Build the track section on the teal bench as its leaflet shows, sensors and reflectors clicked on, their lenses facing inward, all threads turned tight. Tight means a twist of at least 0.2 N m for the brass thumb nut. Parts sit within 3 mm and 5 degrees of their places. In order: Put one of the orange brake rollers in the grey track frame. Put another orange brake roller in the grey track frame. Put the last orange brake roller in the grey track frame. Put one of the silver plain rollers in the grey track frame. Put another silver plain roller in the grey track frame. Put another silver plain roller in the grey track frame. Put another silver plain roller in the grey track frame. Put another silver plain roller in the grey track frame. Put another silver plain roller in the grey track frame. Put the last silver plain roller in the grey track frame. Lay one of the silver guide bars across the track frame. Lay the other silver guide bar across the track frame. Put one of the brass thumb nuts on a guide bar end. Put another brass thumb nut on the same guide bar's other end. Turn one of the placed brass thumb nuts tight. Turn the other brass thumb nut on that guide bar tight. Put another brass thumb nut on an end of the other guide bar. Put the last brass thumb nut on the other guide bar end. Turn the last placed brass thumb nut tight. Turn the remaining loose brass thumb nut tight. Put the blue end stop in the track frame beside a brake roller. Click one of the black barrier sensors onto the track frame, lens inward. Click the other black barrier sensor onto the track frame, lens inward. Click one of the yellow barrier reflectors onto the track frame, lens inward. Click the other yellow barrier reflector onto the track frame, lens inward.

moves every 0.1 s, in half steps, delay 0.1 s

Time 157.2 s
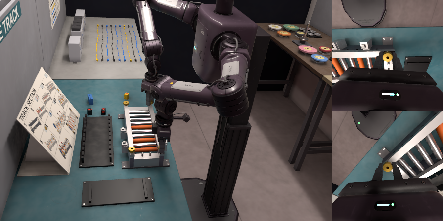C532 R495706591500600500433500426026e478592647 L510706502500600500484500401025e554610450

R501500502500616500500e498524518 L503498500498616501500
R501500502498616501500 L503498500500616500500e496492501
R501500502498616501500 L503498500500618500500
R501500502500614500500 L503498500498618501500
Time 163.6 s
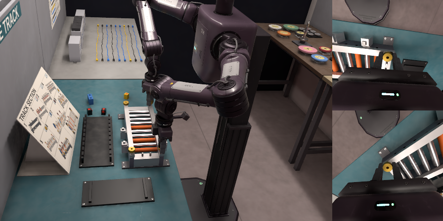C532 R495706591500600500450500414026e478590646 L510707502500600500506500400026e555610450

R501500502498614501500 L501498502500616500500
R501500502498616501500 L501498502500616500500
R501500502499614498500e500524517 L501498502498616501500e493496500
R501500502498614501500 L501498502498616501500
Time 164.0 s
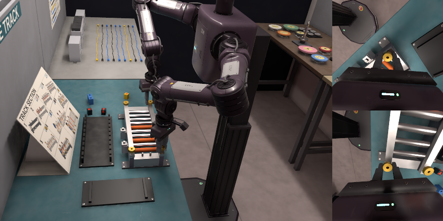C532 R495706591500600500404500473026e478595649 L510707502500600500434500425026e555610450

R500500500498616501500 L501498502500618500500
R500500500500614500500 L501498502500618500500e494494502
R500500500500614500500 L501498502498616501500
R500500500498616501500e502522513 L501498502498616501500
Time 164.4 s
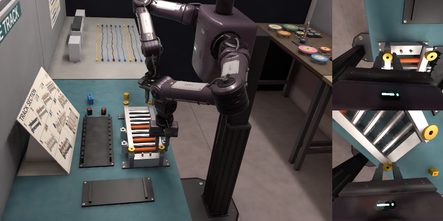C532 R496706591500600500424500565026e478602653 L510707502500600500401500515026e554609450

R500500500498616501500 L501498502498618501500
R500500500500614500500 L501498502500618500500
R498500501500614500500e502522510 L501498502500616500500e493492500
R498500501498616501500 L501498502498616501500
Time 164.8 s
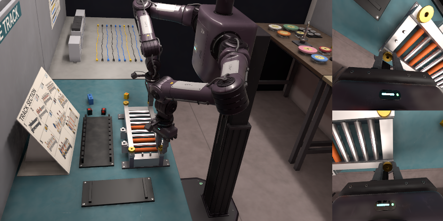C532 R496706590500600500502500600026e479607655 L510707502500600500450500586026e554608450

R498500501498616501500e502516510 L501498502498618501500
R500500503498614501500 L501498502500618500500
R500500503500614500500e498496501 L501498502499616498500
R500500503500614500500 L501498502498616501500
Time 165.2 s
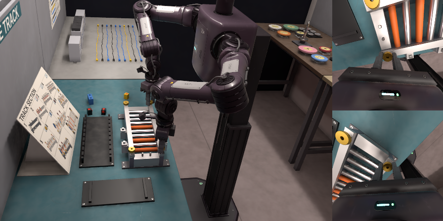C532 R496706590500600500578500563026e479610656 L510707502500600500536500593026e553607450

R500500503500616500500e500502503 L501498502498618501500
R500500503500616500500e499492498 L501498502500618500500e491494501
R500500503500614500500e499496498 L501498502499616498500
R500500503500614500500 L501498502498616501500
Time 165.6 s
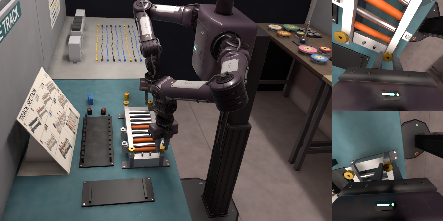C532 R495706590500600500600500490026e479609656 L510707502500600500592500540026e553607450

R501500502500616500500e498500501 L501500502500618500500
R501500502500610500510e498492497 L501500502500612500510
R501500502500576500508 L501498502500578500507
R501500502500538500500 L501498502498540501500
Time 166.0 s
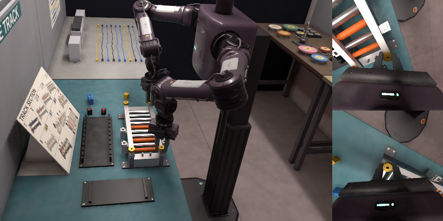C532 R495706590500600500561500420026e479610656 L510707502500600500591500459026e552605450

R501500502498516501500
L501500502500504500500
hold
L504498502
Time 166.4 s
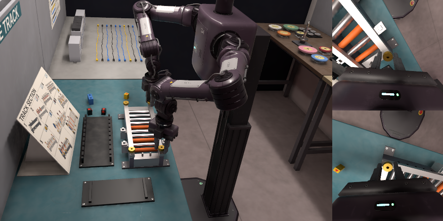C532 R495707590499600500551500414034e479611657 L510707501499600500586500449033e552605450

hold
hold
hold
R502500503500450500500e498486494 L501498502500450500500
R502500503500402500500 L501498502500400500500
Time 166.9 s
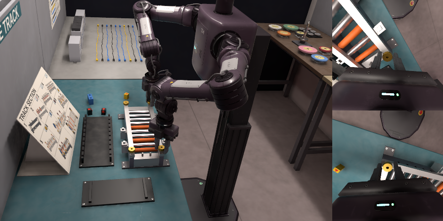C532 R495707590499600499551500414034e479611657 L510707501499600500586500449033e553605450

R502498503500386500500 L501498502500384500500
R501498502500386500500e495474486 L502500503500382500500
R502500503501386502500 L502498503500382500500e494502499
R501498502501386502500 L501498502500384500500
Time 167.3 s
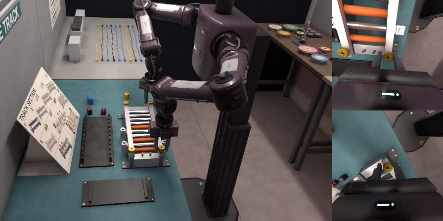C532 R495707590500600500599500488034e478604654 L510707502500600500592500539033e553607450

R501498502500386500500 L501498502500384500500
R501500502500384500500 L504500502500382500500e497502500
R502500503500386500500 L504498502500382500500
R502498503498386501500e500472483 L501498502498382501500
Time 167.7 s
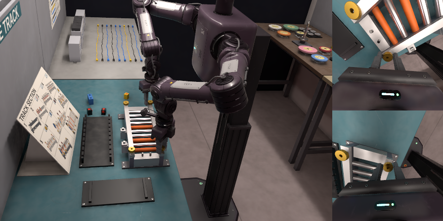C532 R495707590500600500580500560034e478601652 L510707501500600500538500592033e553607450

R502498503498386501500 L501498502500384500500
R501498502500386500500 L501498502501384502500
R503500500500384500500 L502500503500382500500
R501500502498384501500e502474482 L502500503500384500500e491500501
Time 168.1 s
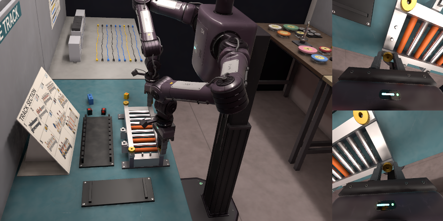C532 R495707590500600500494500600034e478594648 L510707501499600500442500581033e554609450

R502498503498386501500e502490496 L501498502500384500500
R502498503501386502500 L501496502500384500500
R502500503501386502500e499504498 L502498503500382500500
R501498502500386500500 L502498503500384500500
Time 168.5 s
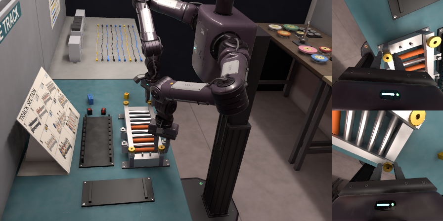C532 R495707590500600500419500558034e478592647 L510707501500600500400500506033e554609450

R501500502500386500500e500502503 L502500503500384500500
R501500502500386500500e499506506 L501498502500382500500
R502500503500386500500 L501498502500382500500
R501498502500386500500e500502503 L501498502500384500500e496500501
